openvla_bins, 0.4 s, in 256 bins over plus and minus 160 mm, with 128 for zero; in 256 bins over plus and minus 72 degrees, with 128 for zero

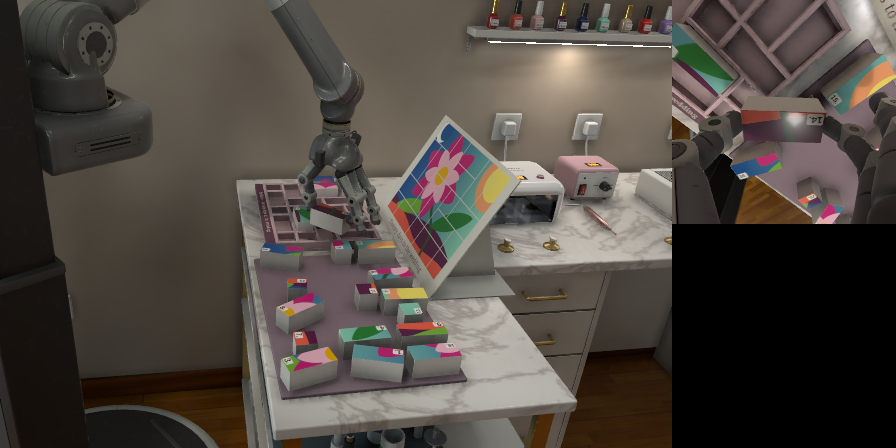R -9 -33 1428, -6 89 45, 83 29 -47, 80, tips 0 -54 176, 30 95 176, 0 50 178, -30 95 176. Base. Camera 717, 6 -89 -44

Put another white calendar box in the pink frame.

102 117 147 132 66 97 109 128 129 127 128 128 128 128 127 127 128 128 128 128 128 128
